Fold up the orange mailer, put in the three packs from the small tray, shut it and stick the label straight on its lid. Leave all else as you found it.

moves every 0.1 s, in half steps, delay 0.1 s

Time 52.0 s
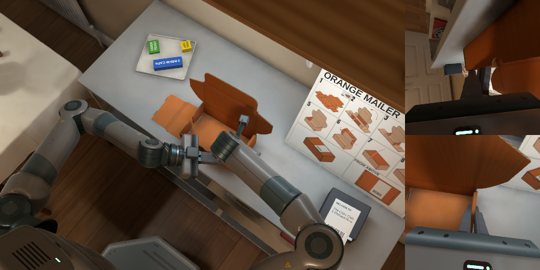C567 R509805362523592531582499442009e543731274 L500791349594534499501500600000e367791391

L399466535504514523500
L399480547502520531500
L402488560503522535500
L403492564501520535500
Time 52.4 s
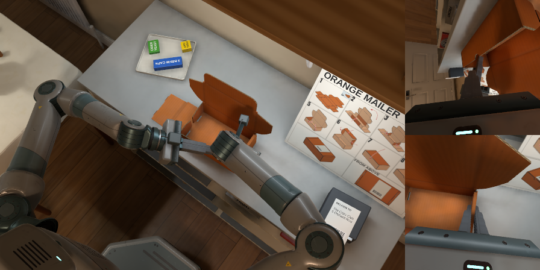C567 R509805362523592531582499442009e543730274 L481785357586550491511499599000e349766401

L405498569497508534500
L406504571496492532500
L410512574494480529500
L412520574494476527500
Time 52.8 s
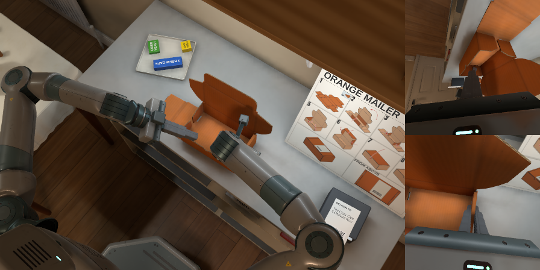C567 R509805363523592531582499442009e543730274 L467785369577563490511502599000e337754401

L413522576494474527500e443470489
L413522576494474529500e447470489
L413522576494474529500e453474489
L415522577494474527500e460482488
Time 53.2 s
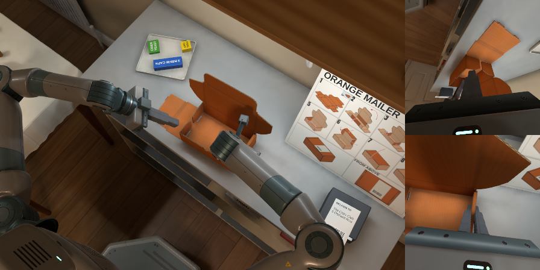C567 R509805362523592531582499442009e543731274 L451789383566575499494507600000e325749399

L421524580495476525500e464486489
L426526585496480522500
R501502496501500504500 L437530591497488514500
R501500496506500509500 L446534595
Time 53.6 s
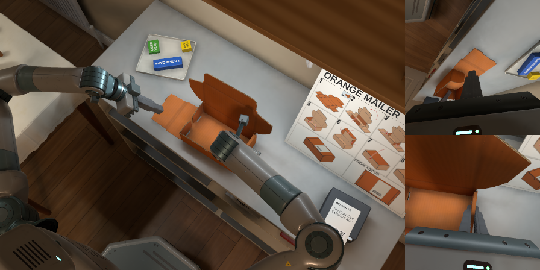C567 R509805363523592531582499442009e543730274 L437794398554584504479508597000e317746397

R501500496509500514500 L466544587
R503498495509500514500 L482548568
R503498495509500514500 L496538540
R503496496510500512500
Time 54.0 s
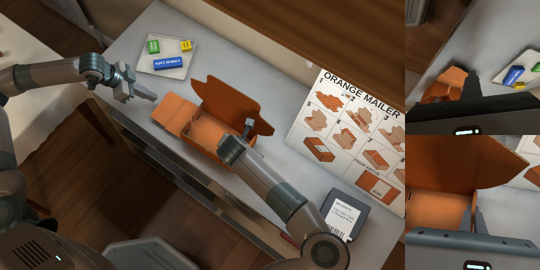C567 R509805362516592536581508442009e546733269 L431802413553585504478509597000e312749395

R501496496508500510500 L500504502
hold
hold
hold
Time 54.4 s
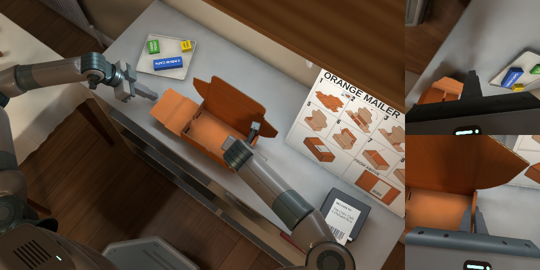C567 R510805362511591539581515443009e548735264 L431803414553585505478508597000e312750395

hold
L500498498
R500500498
R502500498 L502498498
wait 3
